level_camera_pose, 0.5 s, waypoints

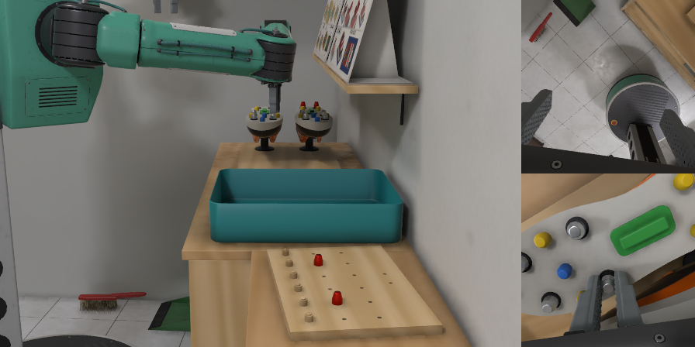R 39 267 1801, 0 100 0, 31 0 95, 14. L -300 -5 2099, 0 100 0, 55 0 -84, 110. Base. Camera 431, 0 24 97, 100 0 0
R510567700500600500531500595014 L425499775500600500555500416110 B500500500

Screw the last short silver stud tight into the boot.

R510567700500600500570500571000
